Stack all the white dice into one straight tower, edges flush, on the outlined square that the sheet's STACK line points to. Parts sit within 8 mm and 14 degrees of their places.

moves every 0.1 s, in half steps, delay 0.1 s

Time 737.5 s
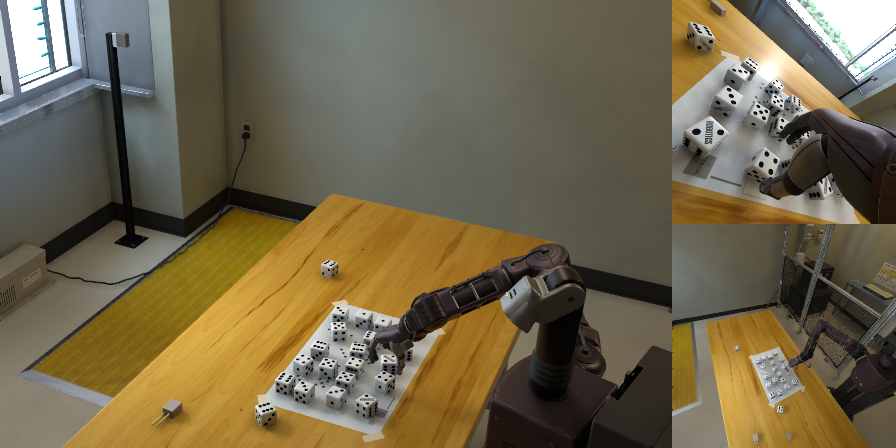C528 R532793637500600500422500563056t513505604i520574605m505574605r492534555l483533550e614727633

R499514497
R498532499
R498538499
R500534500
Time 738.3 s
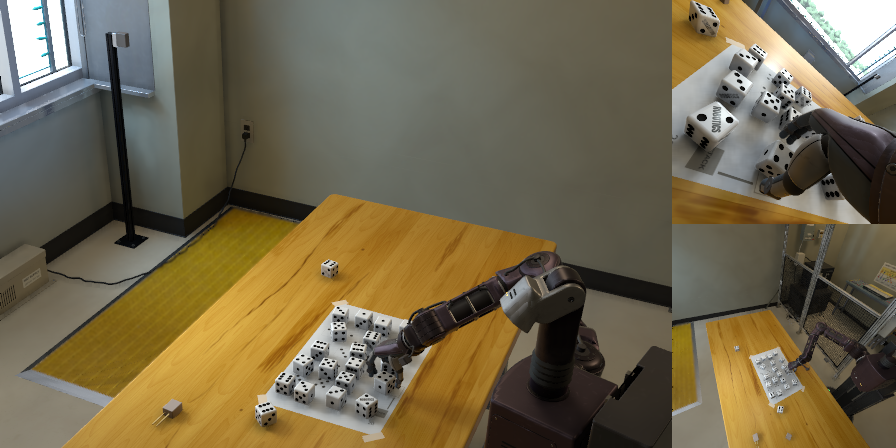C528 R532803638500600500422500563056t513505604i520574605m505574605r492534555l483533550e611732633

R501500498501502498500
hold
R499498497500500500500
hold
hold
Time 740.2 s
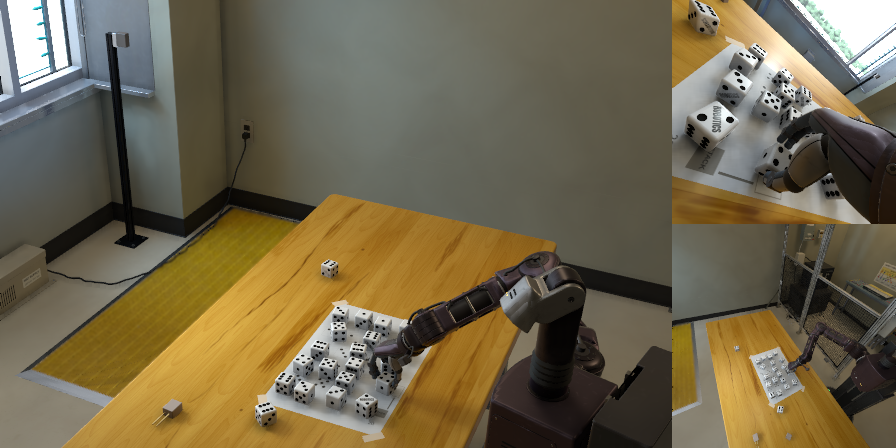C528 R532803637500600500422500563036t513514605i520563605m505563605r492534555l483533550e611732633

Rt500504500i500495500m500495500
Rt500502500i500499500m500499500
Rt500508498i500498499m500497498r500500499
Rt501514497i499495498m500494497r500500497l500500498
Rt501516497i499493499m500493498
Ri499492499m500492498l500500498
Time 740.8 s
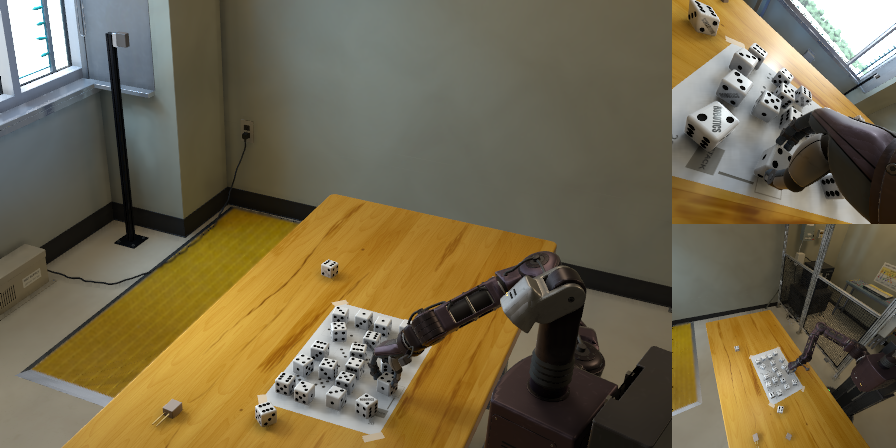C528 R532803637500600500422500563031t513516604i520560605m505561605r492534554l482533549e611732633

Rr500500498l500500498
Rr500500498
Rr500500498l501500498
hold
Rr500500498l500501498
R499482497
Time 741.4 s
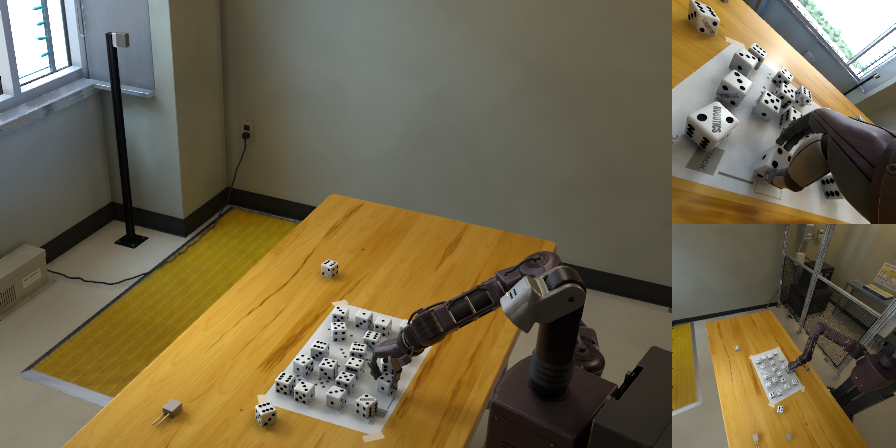C528 R532803637500600500422500563030t513517604i520560605m505560605r492534550l483534545e611732633

R501460498
R504440497500494500500i500494499m500494499r500501498l500501499
R509430496500486500500t500506498i500495499m500495499r500501499e531464494
R515450497500478500500t499492502i501503501m500503502r500501501l500500501
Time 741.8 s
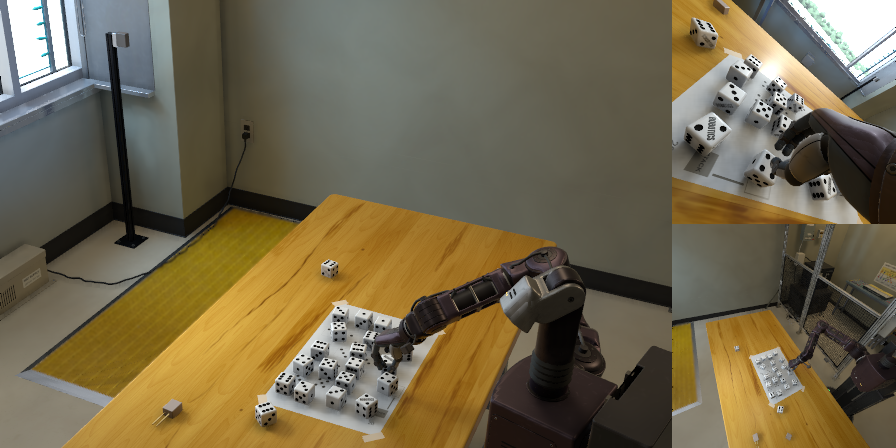C528 R533792637500600500419500559007t514531601i519551604m505551603r492534548l482535544e616726633

R514482496500480500500t499495503i501500501m500499502r500499508l500498506
R506498497500490500500t499497503i501499501
Rm500496500
Rt500505500i500496500m500495500
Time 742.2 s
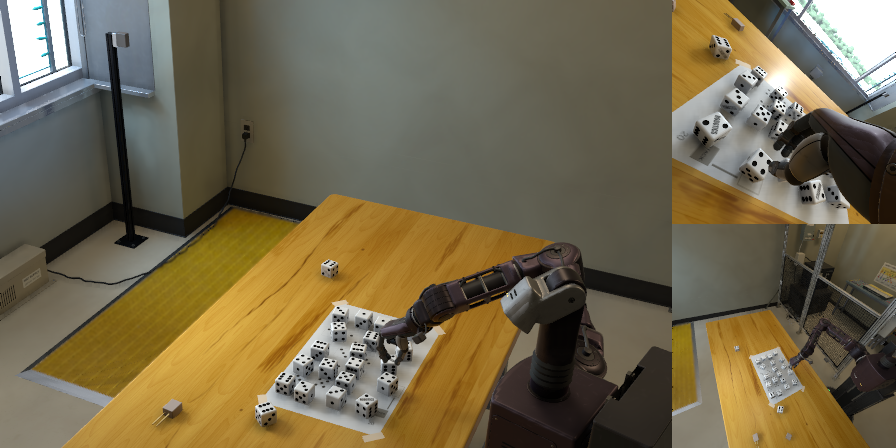C528 R535789637500600500414500551011t513527605i520550605m505550605r492533556l482533549e619725632

Rt500506500i500496500m500495500
Ri500496500m500496500
Rt500505500i500496500m500495500
R498506499500502500500t500489500i500510500m500512500
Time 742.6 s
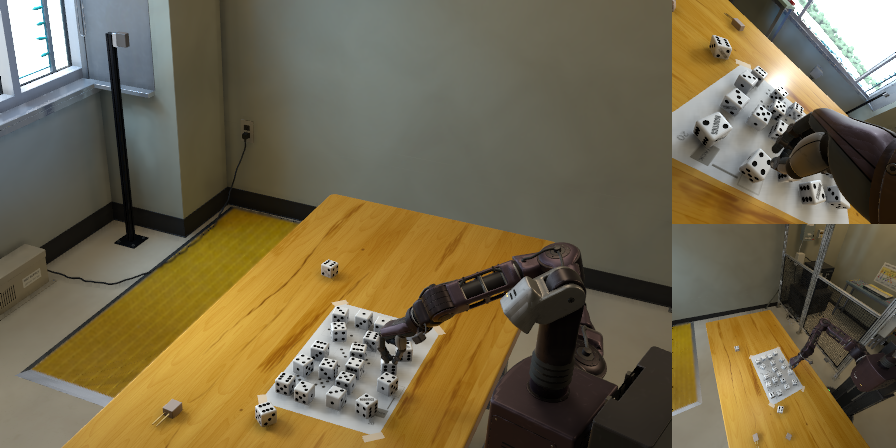C528 R535789637500600500414500551000t513533605i520546605m505545605r492533556l482533550e619725632

R496522503500508500500t500476500i500522500m500520500
R495534504500514500500t500473500i499522501m500525500
R495540504500516500500i499518500m500519500
R495534504500514500500
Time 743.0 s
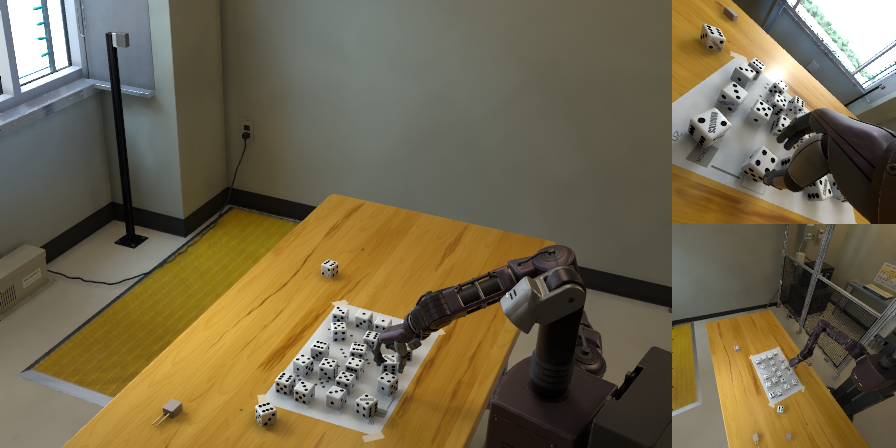C528 R534796638500600500419500559049t513508605i520569606m505569605r492533556l482533550e616728633

R496516503
R498502499m500501500
hold
hold
R499520497t500504500i500496500m500495500
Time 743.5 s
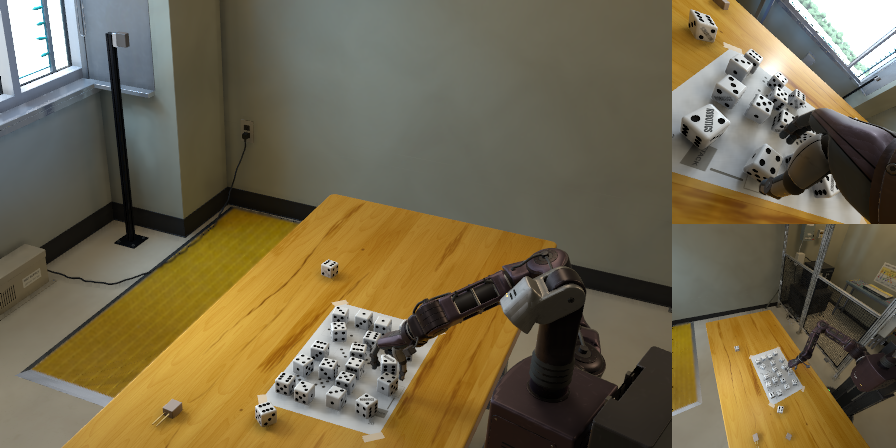C528 R533798639500600500421500561057t513504605i520574605m505574605r492533556l482533550e615729633

R499540497
R499538497t500504500i500496500m500495500
R501526498t500504500i500495500m500495500
Rm500495500
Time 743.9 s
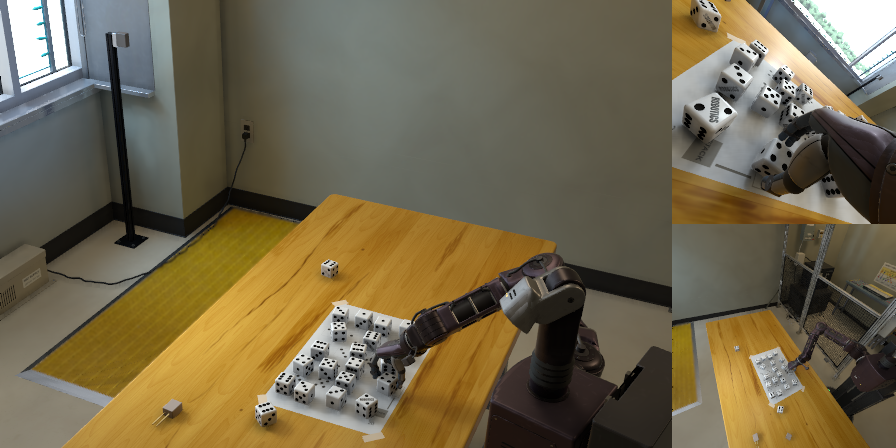C528 R533806639500600500421500561047t513509605i519568605m505568605r492533556l482533550e613733633

Rt500504500i500495500m500495500
Rt500504500i500495500m500495500
R499500497t500504500i500495500m500495500
Rt500504500i500494500m500495500
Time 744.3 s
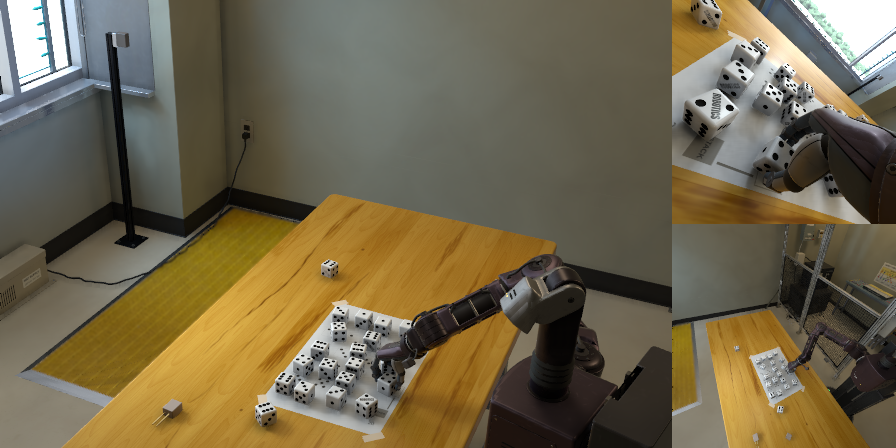C528 R533806639500600500421500561036t513513605i519562606m505562605r492533556l482533550e613733633

Rt499500500i500495500m500499500
Rt500504499i500498499m500498499
Rt501510498i500497499m500496498r500500498l501500499
R501496498t501517497i500495499m500494498l501500498
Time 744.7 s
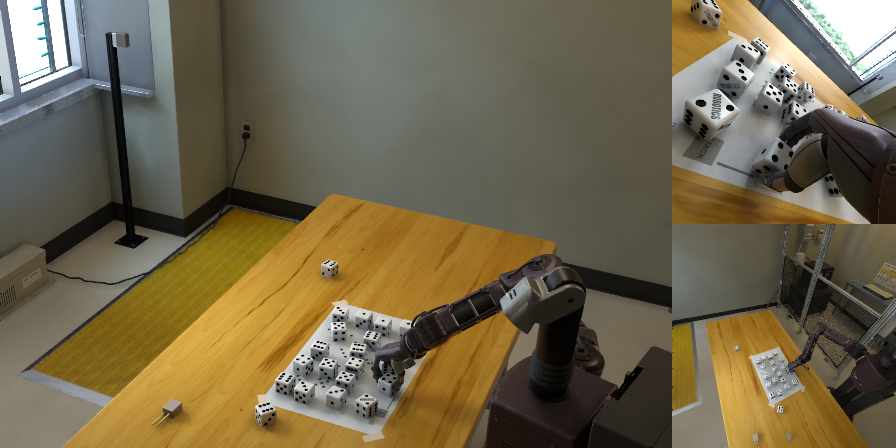C528 R533806639500600500421500561034t513514604i520560605m505560605r492533555l482533549e613733633

R501474498i499493499m500493498r500500497e505484498
R499450497t501516497i499492498m499492498l500500498e508472498
R503434499503494499500r500500498l500500498e518468496
R506430501503486499500r500500498
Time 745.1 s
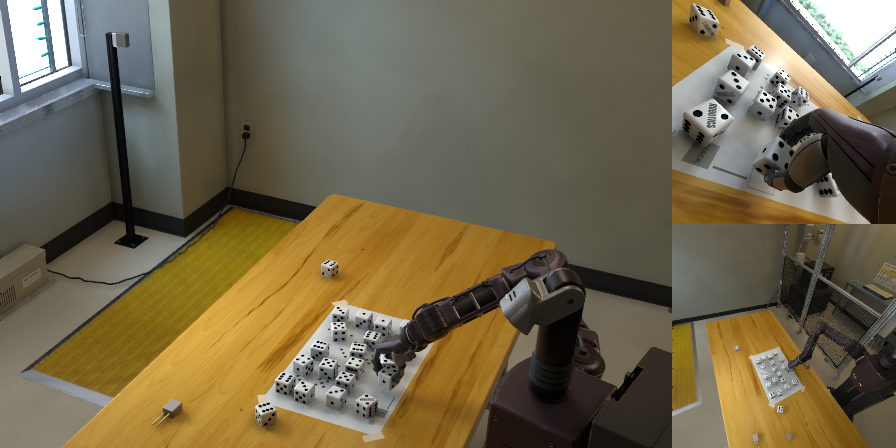C528 R534797639500600501420500560032t513515604i520560605m505560605r492533553l482533547e615728633

R511458501500476500500r500500498l500501498
R512492502498468499500
R510512503500472500500r500500498l500501498e522514498
R505516503500480500500e519518499
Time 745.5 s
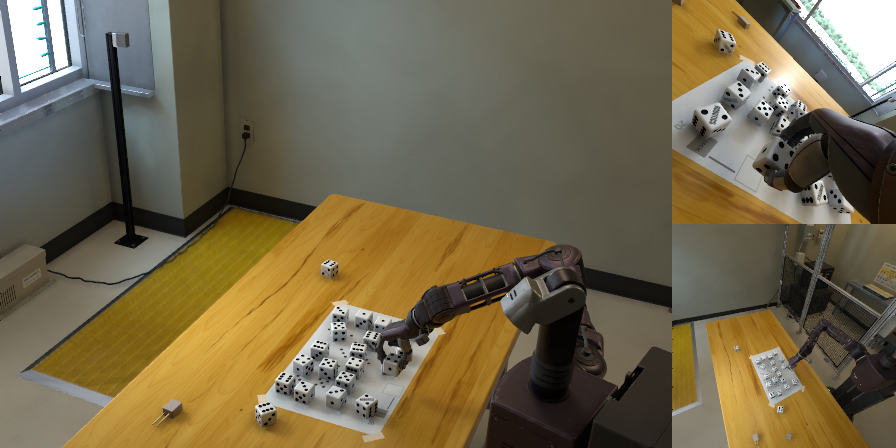C528 R536793640500600501410500543032t513515604i520560605m505560605r492533550l482534545e621728632

R504510500
Rm500492498r500501498l500501499
hold
hold
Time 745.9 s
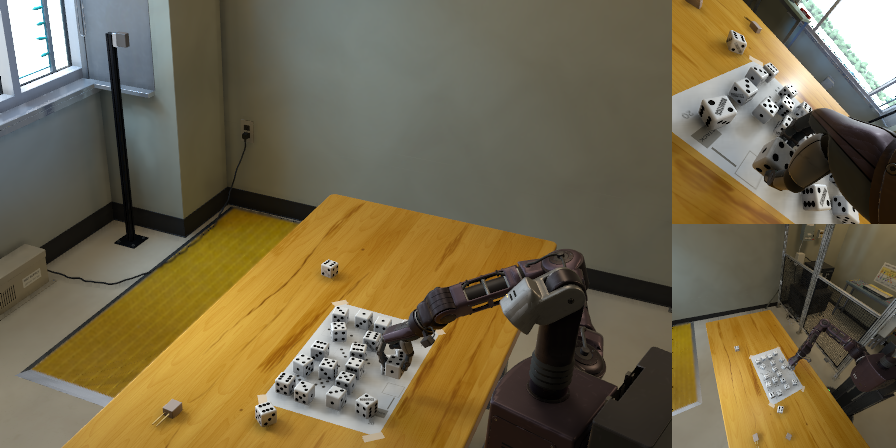C528 R537795640500600500408500539032t513515604i520560605m505560605r492534548l482535543e622729632

R499520497502498501500
R497540496502496501500r499501499
R499546497503496499500
R499542497
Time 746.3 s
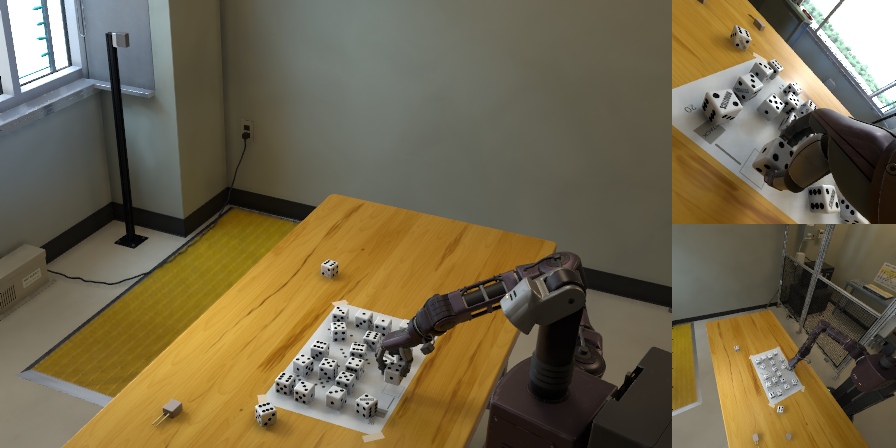C528 R537802640500600502407500537032t513515604i520560605m505560605r492535547l482535543e620732633

R499530497
R501516498
hold
R499500497
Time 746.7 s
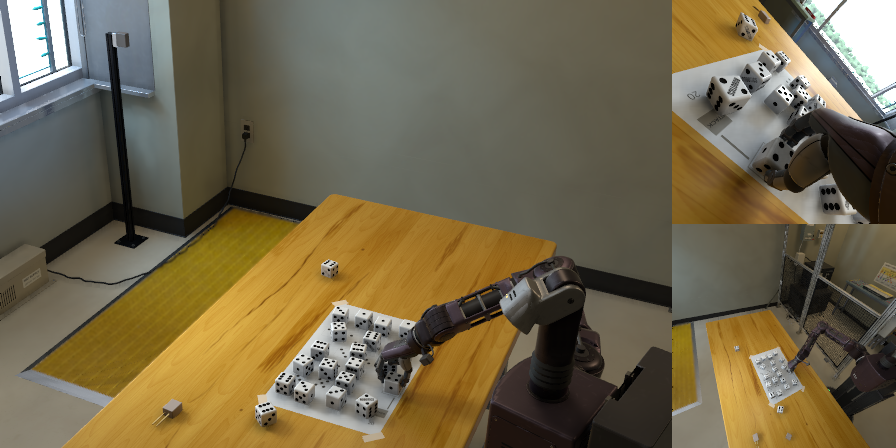C528 R537806640500600502407500537032t513515604i520560605m505560605r491535547l482535543e619734633

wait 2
Rt501512498i500494499m500494498r500501500
Rt500504500i500498500m500498500
Rt500499500i500501500m500501500r500499500
Rt500497500i500503500m500503500r500499500
Rt500495500i500505500m500505500
Rt500489500i500512500m500514500r500500503l500498502
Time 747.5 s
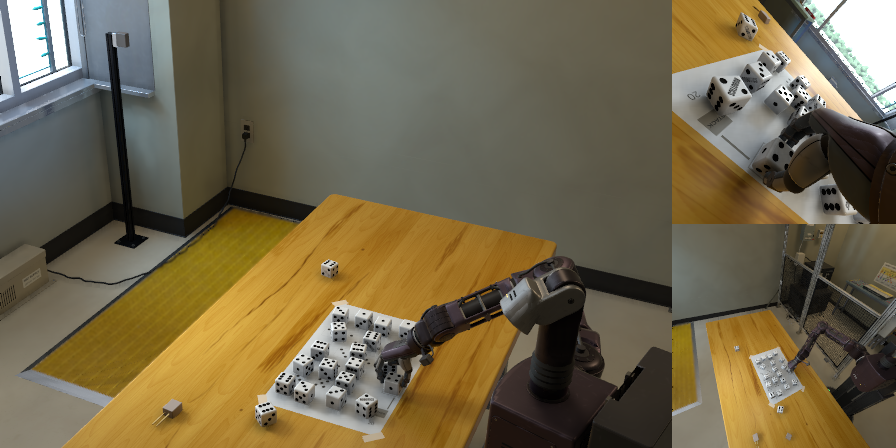C528 R536806640500600502407500537039t513511605i520563605m505563606r492535547l482535543e619734633

Rt500493500m500511500r500499503l500499502
Rr500499506l500499505
hold
hold
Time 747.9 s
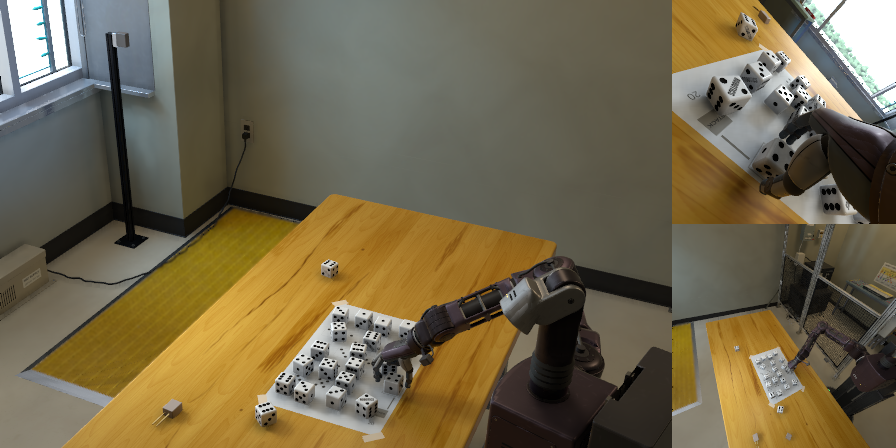C528 R536806640500600502407500537056t513504605i520573605m505574606r492533553l482534548e619734633

Rr500500502
Rl500500501
R501494498
R500472500
R500452504500496500500l501499501
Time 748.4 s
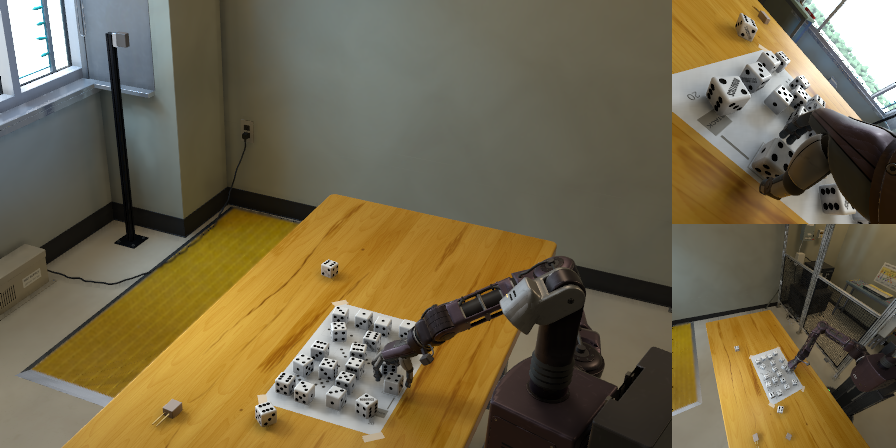C528 R536804640500600502407499537057t513504605i520574605m505574606r492533555l482534549e620733633

R500454525498482499500
R498468549498468499500
R494480561497462501500
R495492559499464502500
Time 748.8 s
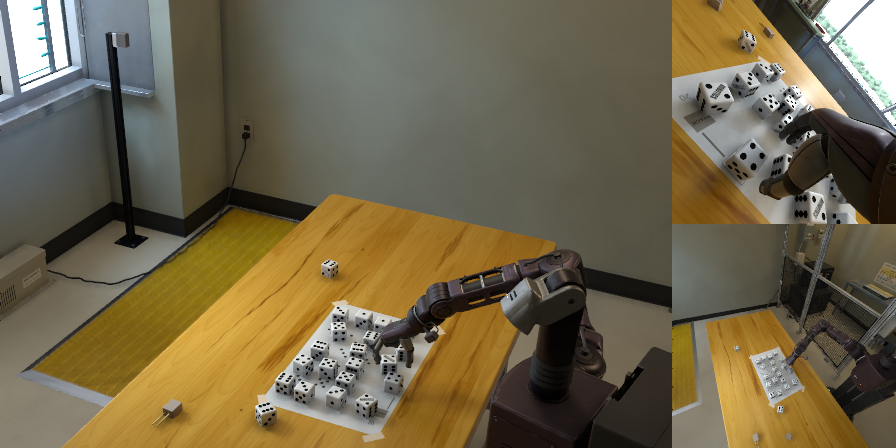C528 R536797649500600500402500518057t513504605i520574605m505574606r492533555l482533550e620729633

R495504545499470502500
R498512529499478502500
R498510512
R499504502502496501500
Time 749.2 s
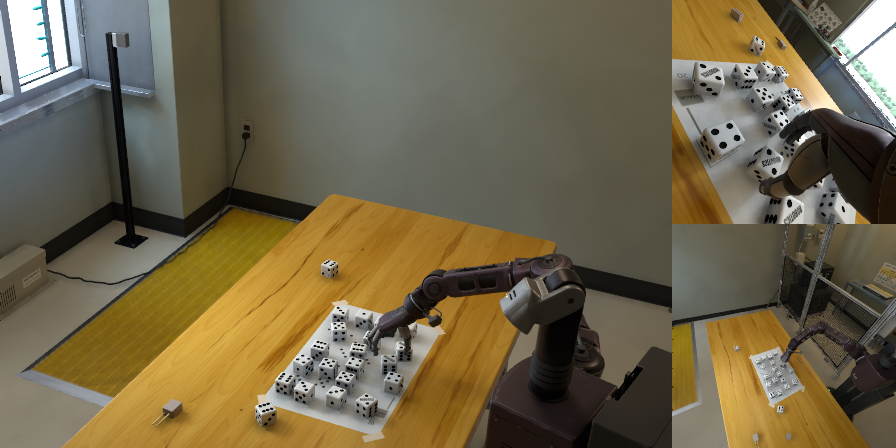C528 R535798657499600499400499502057t513504605i520574605m505574606r492533555l482533550e616733633

hold
hold
R501520498501500498500t500505500i500495500m500495500
R498540499502500497500
